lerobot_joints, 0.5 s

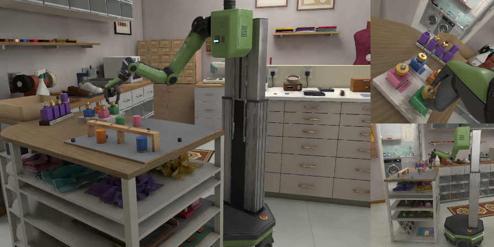R joints 18 29 94 -88 50, 541 -411 979, 1 0 -100, 60 -80 0, 16, tips 15 25 125, 15 67 126, 7 45 70, -10 42 62. Torso joints 825. Base. Camera 1475 1055 1260, -69 -68 -24, -70 72 -2
{"j1.pos": 18.0, "j2.pos": 28.6, "j3.pos": 94.1, "j4.pos": -87.9, "j5.pos": 50.0, "grip.pos": 17, "thumb_x.pos": 15.4, "thumb_y.pos": 25.2, "thumb_z.pos": 124.6, "index_x.pos": 14.8, "index_y.pos": 67.4, "index_z.pos": 125.7, "middle_x.pos": 6.9, "middle_y.pos": 45.2, "middle_z.pos": 69.5, "ring_x.pos": -10.4, "ring_y.pos": 41.5, "ring_z.pos": 62.3, "t1.pos": 824.6, "forward.pos": 0.0, "left.pos": 0.0, "turn_left.pos": 0.0}

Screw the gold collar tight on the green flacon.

{"j1.pos": 18.1, "j2.pos": 28.6, "j3.pos": 94.0, "j4.pos": -87.9, "j5.pos": 50.0, "grip.pos": 8, "thumb_x.pos": -3.0, "thumb_y.pos": 31.2, "thumb_z.pos": 124.6, "index_x.pos": 32.6, "index_y.pos": 60.9, "index_z.pos": 125.8, "middle_x.pos": 6.9, "middle_y.pos": 45.1, "middle_z.pos": 68.7, "ring_x.pos": -10.4, "ring_y.pos": 41.5, "ring_z.pos": 62.4, "t1.pos": 824.6, "forward.pos": 0.0, "left.pos": 0.0, "turn_left.pos": 0.0}
